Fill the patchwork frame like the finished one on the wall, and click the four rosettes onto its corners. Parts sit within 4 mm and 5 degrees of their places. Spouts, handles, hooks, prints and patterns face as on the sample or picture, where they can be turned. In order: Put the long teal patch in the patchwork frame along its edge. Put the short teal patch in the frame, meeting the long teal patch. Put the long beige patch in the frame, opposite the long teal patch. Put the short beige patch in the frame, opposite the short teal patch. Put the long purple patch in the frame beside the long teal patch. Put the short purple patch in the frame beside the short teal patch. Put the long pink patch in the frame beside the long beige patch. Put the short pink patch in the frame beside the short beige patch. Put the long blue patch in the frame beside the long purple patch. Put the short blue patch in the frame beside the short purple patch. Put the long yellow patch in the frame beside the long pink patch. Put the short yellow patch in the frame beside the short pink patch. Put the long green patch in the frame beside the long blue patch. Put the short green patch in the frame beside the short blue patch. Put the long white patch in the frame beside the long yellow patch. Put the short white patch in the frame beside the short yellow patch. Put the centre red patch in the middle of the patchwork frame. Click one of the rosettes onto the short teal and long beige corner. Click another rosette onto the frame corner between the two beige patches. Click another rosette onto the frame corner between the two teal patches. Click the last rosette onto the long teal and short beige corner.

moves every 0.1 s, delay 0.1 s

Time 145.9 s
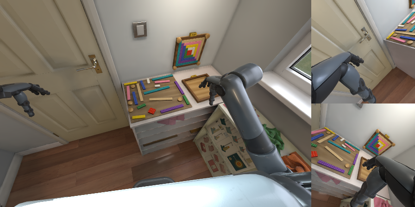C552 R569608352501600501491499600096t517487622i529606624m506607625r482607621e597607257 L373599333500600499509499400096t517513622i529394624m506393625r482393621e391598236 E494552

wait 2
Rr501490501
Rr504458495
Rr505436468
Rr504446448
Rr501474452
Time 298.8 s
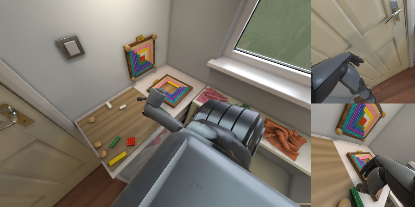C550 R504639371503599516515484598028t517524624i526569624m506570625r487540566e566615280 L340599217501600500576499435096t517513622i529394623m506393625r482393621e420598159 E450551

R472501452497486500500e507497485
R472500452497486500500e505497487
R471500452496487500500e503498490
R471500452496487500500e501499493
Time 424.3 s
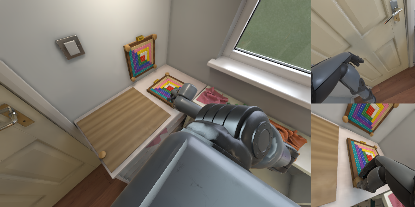C550 R534641374501600501487499599015t516528625i525559625m506561626r487540567e593593279 L340599217501600500576499435096t517513622i529394623m506393625r482393621e420598159 E450551

R500492499t500506499m500499499
Rt501507498m500498499
hold
Rt500502499
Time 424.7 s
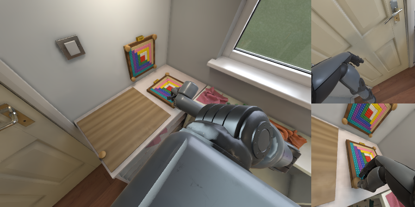C550 R534639374502600501487499599008t517535624i525559625m506559625r487540567e593592279 L340599217501600500576499435096t517513622i529394623m506393625r482393621e420598159 E450551

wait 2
R491499496e499500503
R480498490e497504504
R468498484500499500500
R459499478500498500500t500497500i500503500m500502500
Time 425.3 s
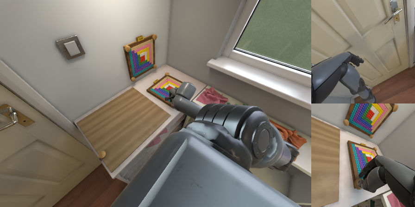C550 R528639371502600501486499599008t517535624i525559625m506559625r487540567e591594280 L340599217501600500576499435096t517513622i529394623m506393625r482393621e419598159 E450551

R454499474t500492500i501508500m500508500
R452499472500498500500t500486500i501513500m500513500
R452499472t500484500i501515500m500515500e481517514
R453500471499498500500e478517516
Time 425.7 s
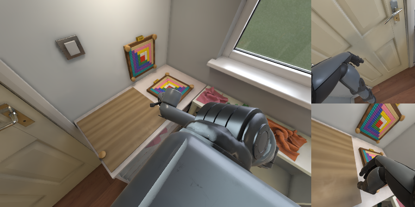C550 R508639361502600502484499599026t517526624i525568625m506568625r487540567e584602285 L340599217501600500576499435096t517513622i529394623m506393625r482393621e420598159 E450551

R453500470499498500500t500494500m500506500e475518514
R453500469e471519512
R455500467499498500500e469519510
R456500466e467519507
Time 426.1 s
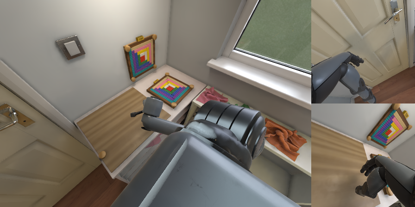C550 R489639349502600501482499598043t517517624i526576625m506577625r487540567e575608290 L340599217501600500576499435096t517513622i529394623m506393625r482393621e420598159 E450551

R457499465500498501500e465518505
R458499464500498501500e464516502
R459500463499498500500e462515500
R460500462499498500500e461512498
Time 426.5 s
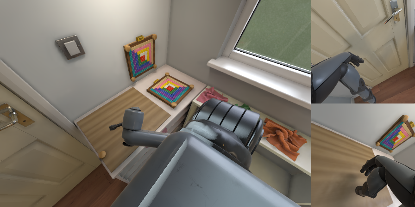C550 R470639334501600501480499598043t517517624i526577625m506577625r487540567e560616292 L340599217501600500576499435096t517513622i529394623m506393625r482393621e420598159 E450551

R460500461500498500500
R461500460500498500500
R462500459499498500500
R464501459499498501500
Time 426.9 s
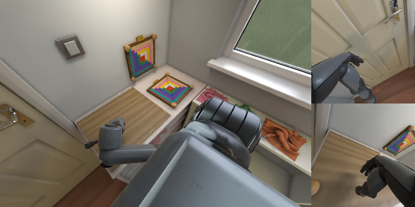C550 R450639316502600501477500597043t517517624i526577625m506577625r487540567e538621289 L340599217501600500576499435096t517513622i529394623m506393625r482393621e420598159 E450551

R466504461500498501500e468502490
R469506465500498501500e471500491
R479509475e481499492
R488511486
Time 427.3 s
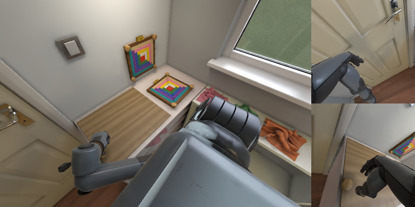C550 R436641300501600501474499597043t517517624i526577625m506577625r487540567e526621285 L340599217501600500576499435096t517513622i529394623m506393625r482393621e420598159 E450551

R496508494
R499504499
hold
hold
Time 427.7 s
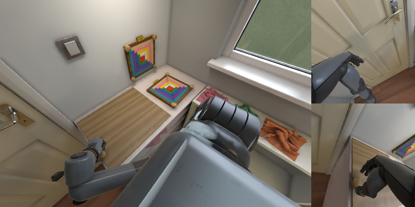C550 R434644297501600500474500597043t517517624i526577625m506577625r487540567e525622284 L340599217501600500576499435096t517513622i529394623m506393625r482393621e420598159 E450551

R501501500
hold
hold
hold
R500505499
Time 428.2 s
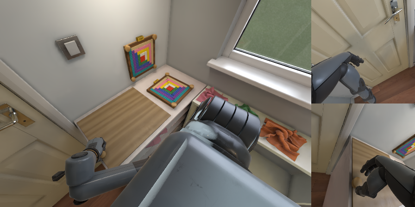C550 R434644297501600500474500597043t517517624i526577625m506577625r487540567e525622284 L340599217501600500576499435096t517513622i529394623m506393625r482393621e420598159 E450551

R500511498
R500513499
R500512500
R500509500
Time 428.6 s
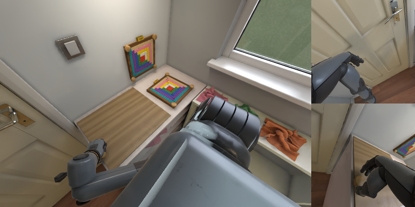C550 R434649297501600500474500597043t517517624i526577625m506577625r487540567e527622284 L340599217501600500576499435096t517513622i529394623m506393625r482393621e420598159 E450551

R500506500t500504500i500497500m500497500
R500503500t500506500i499494500m500495500
R500502500m500495500
Rt500505500i499494500m500495500
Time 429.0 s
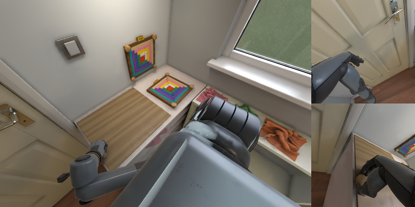C550 R434651297501600500474500597036t517521624i526573625m506573625r487540567e527622284 L340599217501600500576499435096t517513622i529394623m506393625r482393621e420598159 E450551

Rt500504500i499494500m500495500
Rt500499500i499494500m500495500
Rt501504499i500497499m500498499
Rt501513497i500495498m500496498r500500498
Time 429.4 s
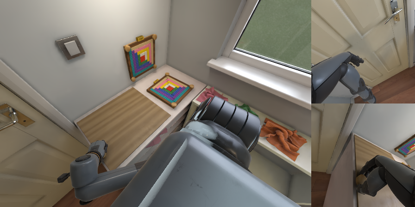C550 R434651297501600500474500597031t516522624i525568625m506570625r487540567e527622284 L340599217501600500576499435096t517513622i529394623m506393625r482393621e420598159 E450551

Rt502522494i499493497m500494497r500500497
Rt502522494i499491497m500492497
Ri499490498m500490497r500500497
Rr500500497
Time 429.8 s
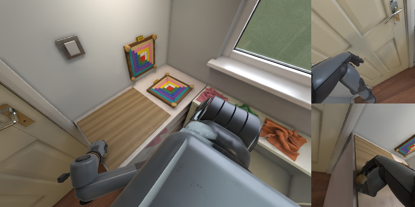C550 R434651297501600500474500597028t516525623i525568624m506570624r487540564e527622284 L340599217501600500576499435096t517513622i529394623m506393625r482393621e420598159 E450551

hold
R500499500i499489497r500500497
R501491500
R501481501
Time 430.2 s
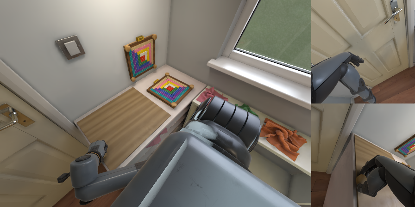C550 R434651297501600500474500597028t516524623i525568625m506570624r487540560e527622284 L340599217501600500576499435096t517513622i529394623m506393625r482393621e420598159 E450551

R504472509r500501498
R508469519e499499510
R514475532e506499516
R519484542r500501498e514499518
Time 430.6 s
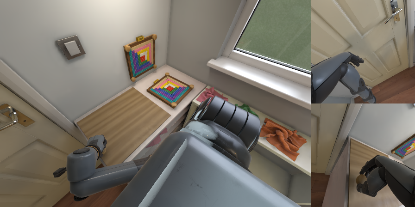C550 R436641301501600500474500597028t516524623i525568625m506569624r487541558e527622286 L340599217501600500576499435096t517513622i529394623m506393625r482393621e420598160 E450551

R522492547
R522496548
R522499548500500499500
R522500547
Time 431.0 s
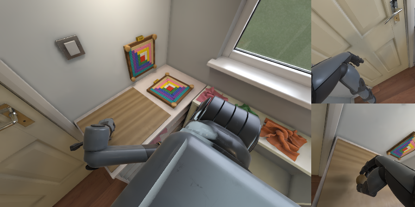C550 R445636320501600500474500597028t516524623i525568625m506569624r487542557e534621292 L340599217501600500576499435096t517513622i529394623m506393625r482393621e420598159 E450551

R521500547e521494516
R521501548e520493516
R521500548e518494514
R522500547e517494512
